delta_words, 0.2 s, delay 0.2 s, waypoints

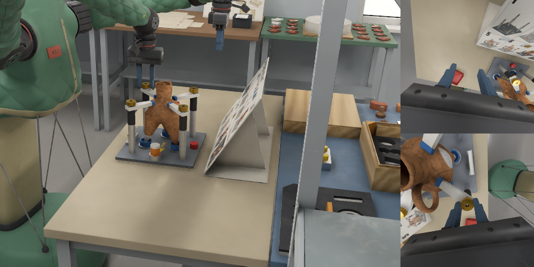R -163 561 1601, 0 100 0, -100 0 10, 28. L 87 470 1780, 0 100 0, -14 0 -99, 50. Camera 752, 1 42 91, 100 -3 0

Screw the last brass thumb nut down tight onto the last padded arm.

R right 1 up 1 cw 4 open 11 L right 0 ccw 1
